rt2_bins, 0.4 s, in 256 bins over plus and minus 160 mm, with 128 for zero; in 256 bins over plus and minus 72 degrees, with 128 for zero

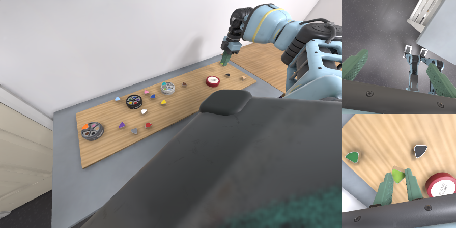R 404 -733 880, 0 0 -100, -78 63 0, 23. L 360 318 998, -1 0 -100, 0 -100 0, 110. Base. Head -46 54. Camera 181 -52 1252, 41 -42 -81, -72 -70 0

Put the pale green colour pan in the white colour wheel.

0 147 183 145 129 128 172 209 128 128 128 128 128 128 0 128 128 128 128 128
